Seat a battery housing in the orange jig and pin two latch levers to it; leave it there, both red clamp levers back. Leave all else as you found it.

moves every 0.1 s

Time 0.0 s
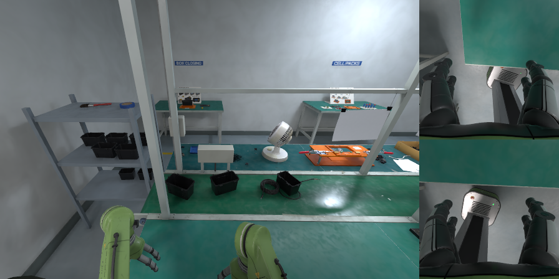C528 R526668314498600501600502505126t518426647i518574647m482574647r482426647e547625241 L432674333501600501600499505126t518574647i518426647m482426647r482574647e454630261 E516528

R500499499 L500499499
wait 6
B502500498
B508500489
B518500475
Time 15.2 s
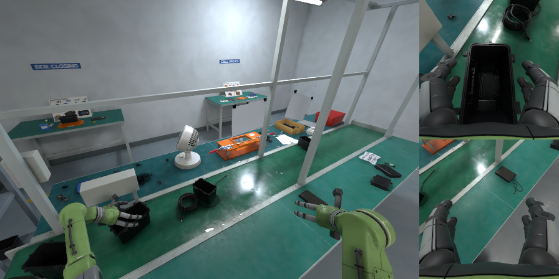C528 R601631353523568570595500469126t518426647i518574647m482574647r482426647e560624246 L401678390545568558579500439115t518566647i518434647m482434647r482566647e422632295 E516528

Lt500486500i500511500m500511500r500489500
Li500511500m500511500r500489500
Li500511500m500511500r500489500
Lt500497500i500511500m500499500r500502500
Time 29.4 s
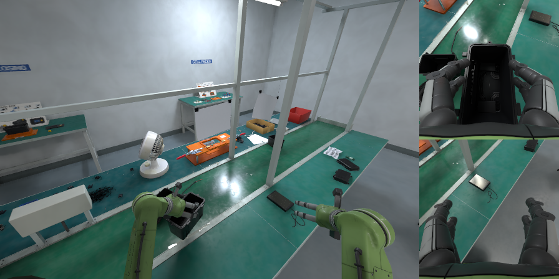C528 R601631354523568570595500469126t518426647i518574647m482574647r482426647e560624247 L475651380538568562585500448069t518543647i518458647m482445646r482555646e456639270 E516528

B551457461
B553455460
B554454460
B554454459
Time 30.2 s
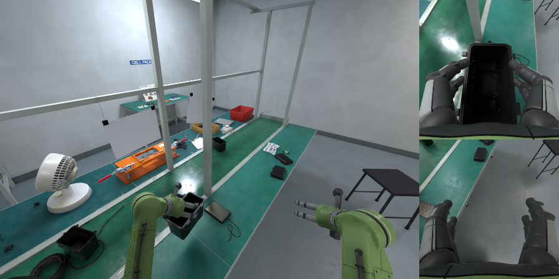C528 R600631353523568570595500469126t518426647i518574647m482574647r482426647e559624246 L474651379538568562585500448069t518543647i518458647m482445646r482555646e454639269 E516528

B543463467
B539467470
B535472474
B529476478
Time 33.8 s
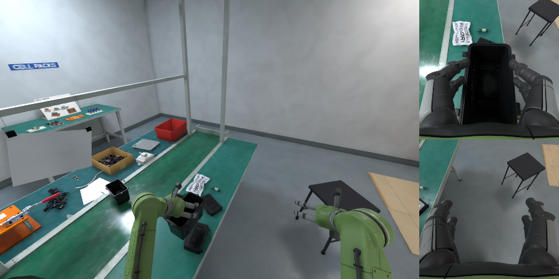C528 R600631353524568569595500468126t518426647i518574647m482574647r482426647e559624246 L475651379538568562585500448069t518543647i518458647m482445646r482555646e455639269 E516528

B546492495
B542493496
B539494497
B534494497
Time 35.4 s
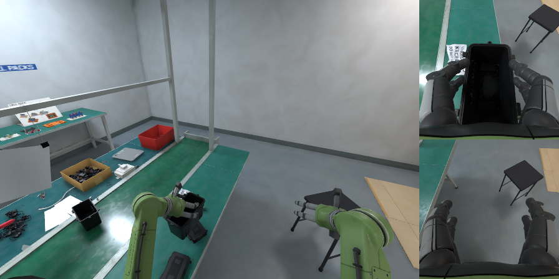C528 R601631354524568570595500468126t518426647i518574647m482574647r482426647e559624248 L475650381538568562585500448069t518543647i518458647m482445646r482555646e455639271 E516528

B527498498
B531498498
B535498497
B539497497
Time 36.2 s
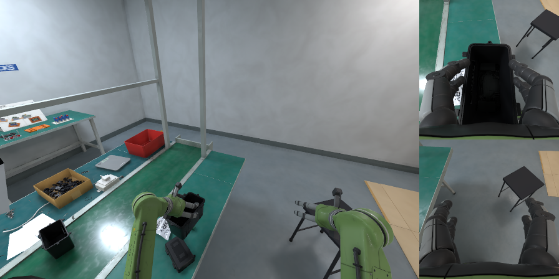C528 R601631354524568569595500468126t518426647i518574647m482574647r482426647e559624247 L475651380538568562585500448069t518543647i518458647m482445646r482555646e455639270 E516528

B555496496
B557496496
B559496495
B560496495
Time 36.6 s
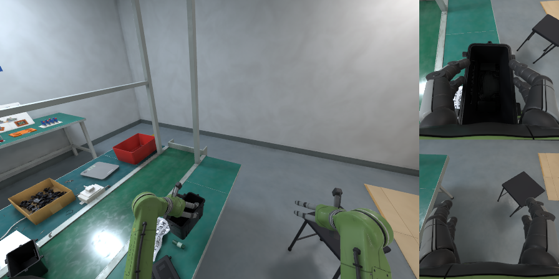C528 R601631353524568569595500468126t518426647i518574647m482574647r482426647e559624247 L475651380538568562585500448069t518543647i518458647m482445646r482555646e455639270 E516528

B561496495
B561496496
B562496496
B562496495
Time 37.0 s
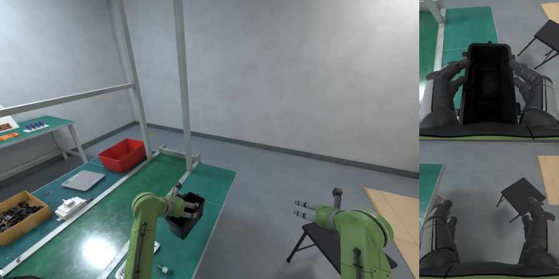C528 R600631353524568569595500468126t518426647i518574647m482574647r482426647e559624246 L475651380538568562585500448069t518543647i518458647m482445646r482555646e455639270 E516528

B562495495
B560496495
B559496496
B558496496
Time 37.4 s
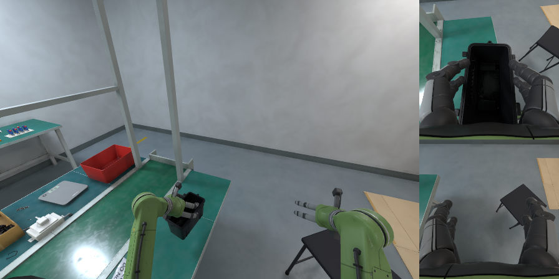C528 R600632353524568569595500468126t518426647i518574647m482574647r482426647e559624246 L475651380538568562585500448069t518543647i518458647m482445646r482555646e455639270 E516528

B556496496
B554496495
B551497496
B548497496
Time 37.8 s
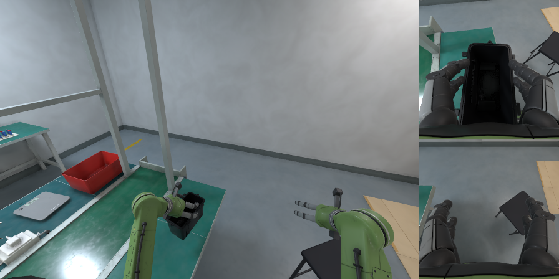C528 R600631353524568569595500468126t518426647i518574647m482574647r482426647e559624246 L475651380538568562585500448069t518543647i518458647m482445646r482555646e455639270 E516528

B545497497
B542497497
B538497497
B534498497
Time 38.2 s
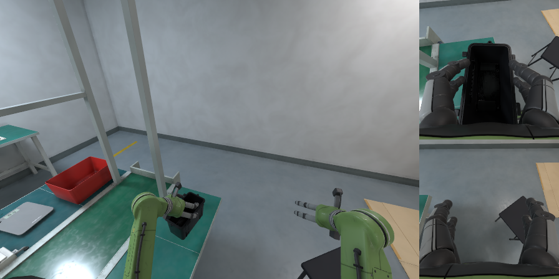C528 R600631353524568569595500468126t518426647i518574647m482574647r482426647e559624245 L475651379538568562585500448069t518543647i518458647m482445646r482555646e455639269 E516528

B530498498
B525498498
B521499498
B517499499
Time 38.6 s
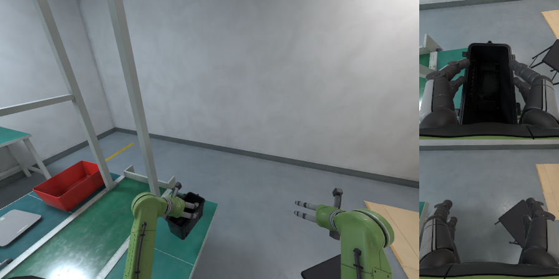C528 R600631353524568569595500468126t518426647i518574647m482574647r482426647e559624246 L474651379538568562585500448069t518543647i518458647m482445646r482555646e455639270 E516528

B512499499
B506499500
hold
hold
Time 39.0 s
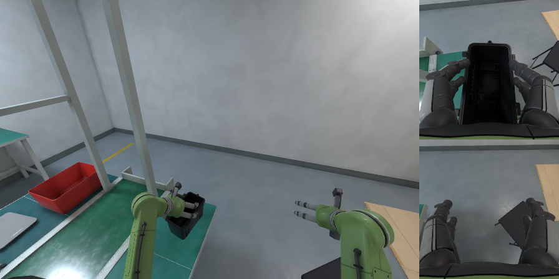C528 R600631353524568569595500468126t518426647i518574647m482574647r482426647e559624245 L474651379538568562585500448069t518543647i518458647m482445646r482555646e454639269 E516528

hold
hold
hold
hold
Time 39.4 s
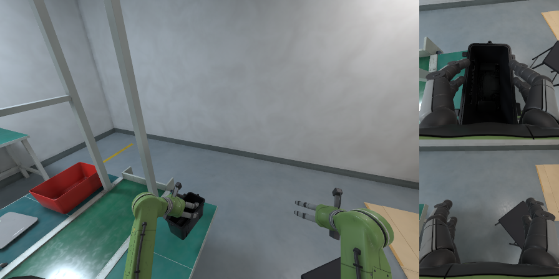C528 R601631353524568569595500468126t518426647i518574647m482574647r482426647e559624247 L475650380538568562585500448069t518543647i518458647m482445646r482555646e455639271 E516528

hold
hold
hold
L500499499
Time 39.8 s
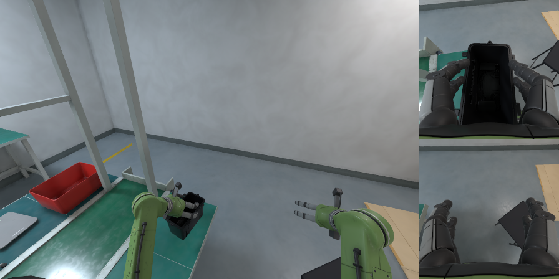C528 R600631353524568569595500468126t518426647i518574647m482574647r482426647e559624246 L475650380538568562585500448069t518543647i518458647m482445646r482555646e455639270 E516528

hold
hold
hold
hold
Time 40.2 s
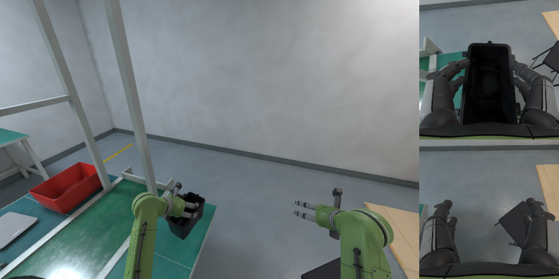C528 R600631353524568569595500468126t518426647i518574647m482574647r482426647e559624246 L475651380538568562585500448069t518543647i518458647m482445646r482555646e455639270 E516528

hold
hold
hold
hold
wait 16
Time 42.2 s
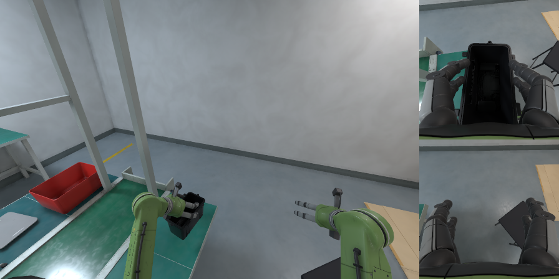C528 R600631353524568569595500468126t518426647i518574647m482574647r482426647e559624246 L475651380538568562585500448069t518543647i518458647m482445646r482555646e455639270 E516528

B502500500
B506499501
B511499502
B516498504
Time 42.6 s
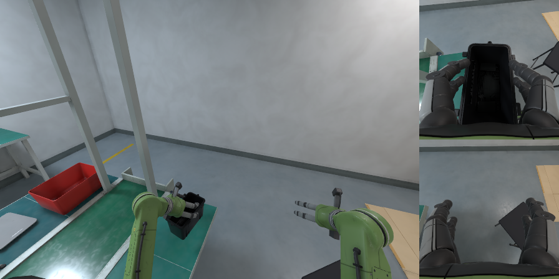C528 R601631354524568570595500468126t518426647i518574647m482574647r482426647e559624247 L475650381538568562585500448069t518543647i518458647m482445646r482555646e455639271 E516528

B521498504
B526497505
B531497506
B535497507
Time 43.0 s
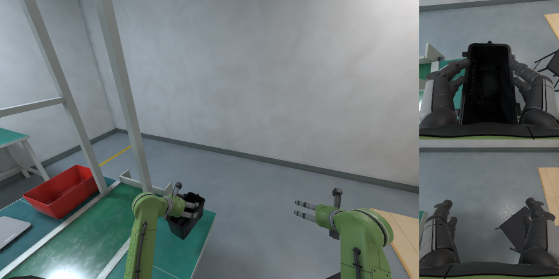C528 R601631354524568569595500468126t518426647i518574647m482574647r482426647e559624245 L475651380538568562585500448069t518543647i518458647m482445646r482555646e454639269 E516528

B539496508
B543496509
B546495510
B549495510
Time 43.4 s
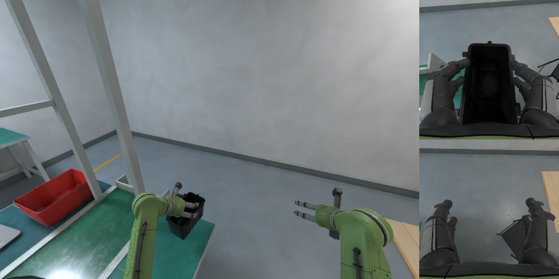C528 R601631354524568569595500468126t518426647i518574647m482574647r482426647e558624244 L475651380538568562585500448069t518543647i518458647m482445646r482555646e454639268 E516528

B553495510
B555495511
B557494512
B559494512
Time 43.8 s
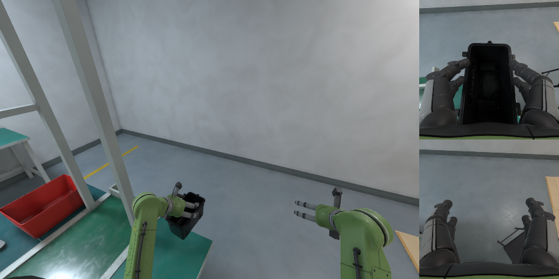C528 R601631353524568569595500468126t518426647i518574647m482574647r482426647e558624243 L475651380538568562585500448069t518543647i518458647m482445646r482555646e454639268 E516528

B561494512
B562494512
B562494512
B562494512
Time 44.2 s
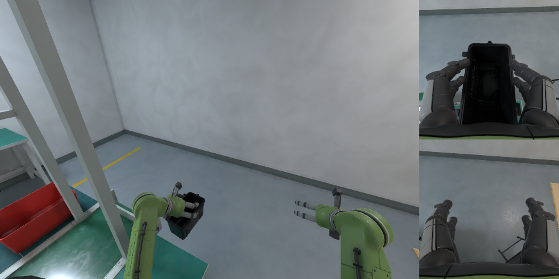C528 R600631353524568569595500468126t518426647i518574647m482574647r482426647e558624243 L475651380538568562585500448069t518543647i518458647m482445646r482555646e454639267 E516528

B562494513
B562494513
B560495512
B558495511
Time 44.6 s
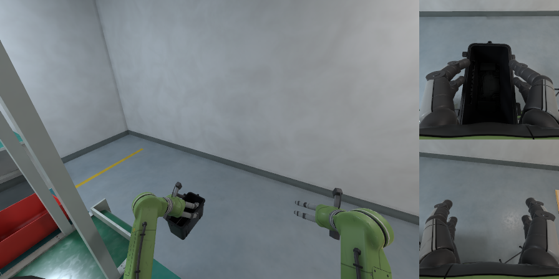C528 R600631353524568569595500468126t518426647i518574647m482574647r482426647e559624246 L475651380538568562585500448069t518543647i518458647m482445646r482555646e455639270 E516528

B557494511
B555494511
B552495511
B549496510
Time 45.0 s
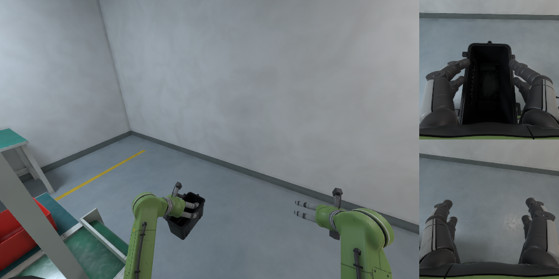C528 R600631353524568569595500468126t518426647i518574647m482574647r482426647e558624243 L475651380538568562585500448069t518543647i518458647m482445646r482555646e454639267 E516528

B545496509
B541496508
B537496508
B534496507
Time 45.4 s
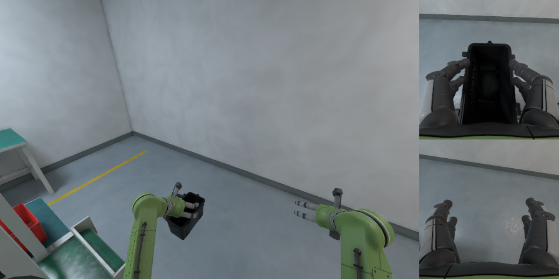C528 R600631353524568569595500468126t518426647i518574647m482574647r482426647e558624244 L475651380538568562585500448069t518543647i518458647m482445646r482555646e454639268 E516528

B530497506
B525498505
B519498504
B514498503
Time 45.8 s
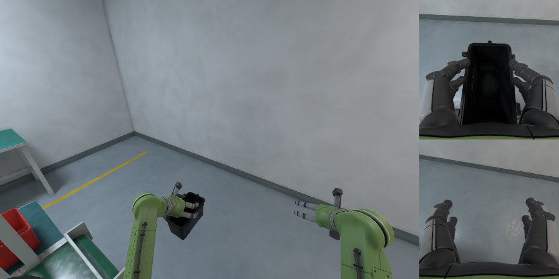C528 R600632353524568569595500468126t518426647i518574647m482574647r482426647e559624245 L475651379538568562585500448069t518543647i518458647m482445646r482555646e454639269 E516528

B510499502
hold
B504499503
B509497511
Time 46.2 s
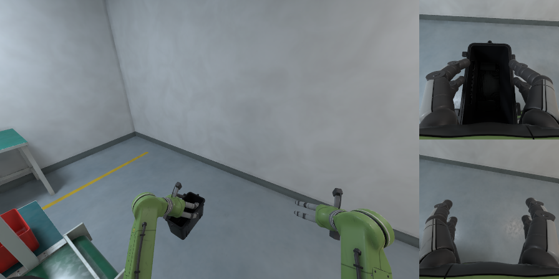C528 R601631353524568570595500468126t518426647i518574647m482574647r482426647e559624246 L475650380538568562585500448069t518543647i518458647m482445646r482555646e455639270 E516528

B518494522
B527491533
B535489542
B542487550
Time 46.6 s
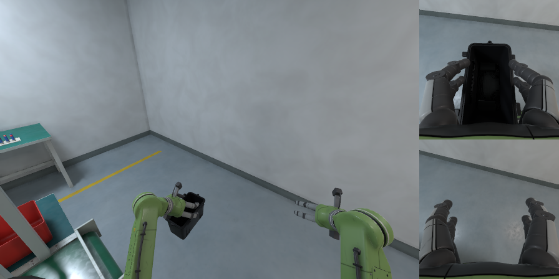C528 R601631354524568570595500468126t518426647i518574647m482574647r482426647e558624244 L475650380538568562585500448069t518543647i518458647m482445646r482555646e455639270 E516528

B548486557
B552485562
B555484566
B557484569
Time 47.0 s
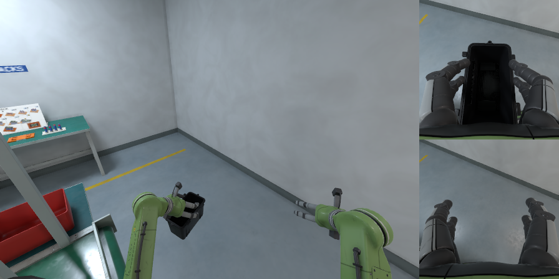C528 R600631354524568569595500468126t518426647i518574647m482574647r482426647e558624243 L475651380538568562585500448069t518543647i518458647m482445646r482555646e454639269 E516528

B558484570
B557484568
B554484565
B551485561
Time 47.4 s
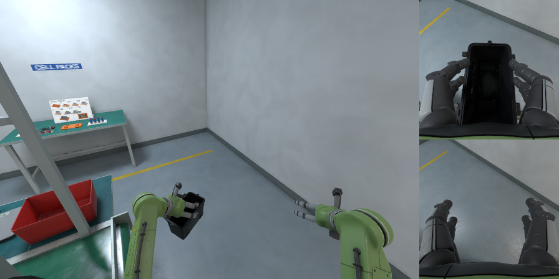C528 R600632353524568569595500468126t518426647i518574647m482574647r482426647e557624242 L474651380538568562585500448069t518543647i518458647m482445646r482555646e454639268 E516528

B546487555
B539488548
B532490540
B525492530
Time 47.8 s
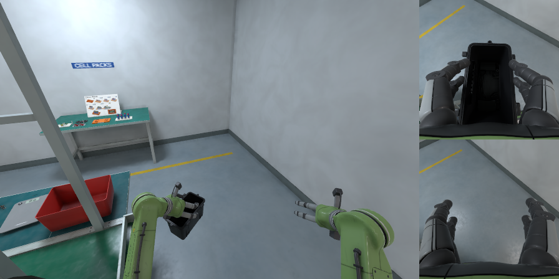C528 R600632353524568569595500468126t518426647i518574647m482574647r482426647e558624245 L474651379538568562585500448069t518543647i518458647m482445646r482555646e454639269 E516528

B516495519
B507498509
B504500503
B505500502
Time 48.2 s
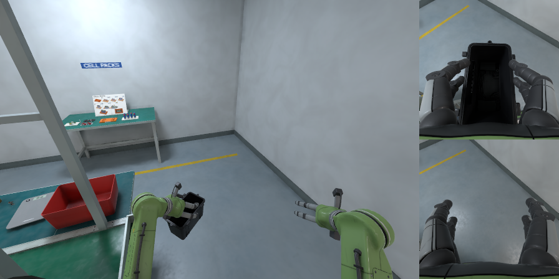C528 R600631353524568570595500468126t518426647i518574647m482574647r482426647e559624246 L475650380538568562585500448069t518543647i518458647m482445646r482555646e455639270 E516528

B506500502
hold
hold
B501499501
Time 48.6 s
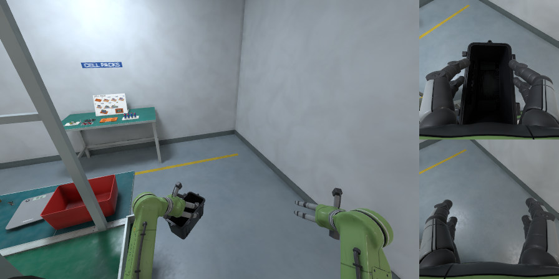C528 R600632353524568569595500468126t518426647i518574647m482574647r482426647e559624245 L475651380538568562585500448069t518543647i518458647m482445646r482555646e455639269 E516528

B502500501
B502500501
B502500501
B504500502
